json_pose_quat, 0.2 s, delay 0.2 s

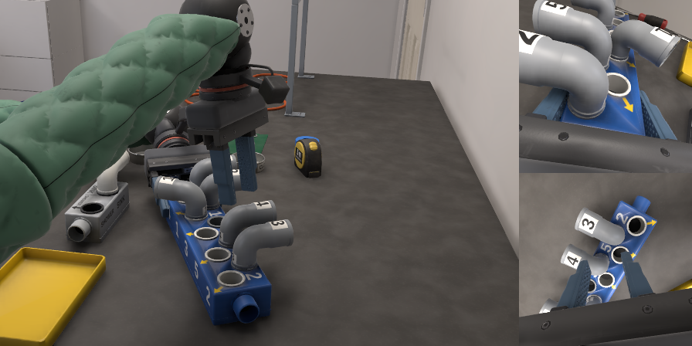R 705 -714 142, 4 -17 -99, -98 -18 0, 40. L 778 -544 33, -45 -82 -35, -88 48 0, 75. Camera 189 -1194 461, 70 60 -39, 66 -75 4
{"right": {"position": [0.705, -0.714, 0.142], "rotation": [0.053, 0.767, -0.636, 0.068], "gripper": 0.040}, "left": {"position": [0.778, -0.544, 0.033], "rotation": [0.491, 0.417, -0.708, 0.290], "gripper": 0.075}}

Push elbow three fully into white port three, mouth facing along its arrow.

{"right": {"position": [0.699, -0.740, 0.134], "rotation": [0.028, 0.942, -0.324, 0.084]}, "left": {"position": [0.778, -0.543, 0.030], "rotation": [0.490, 0.419, -0.708, 0.289], "gripper": 0.065}}
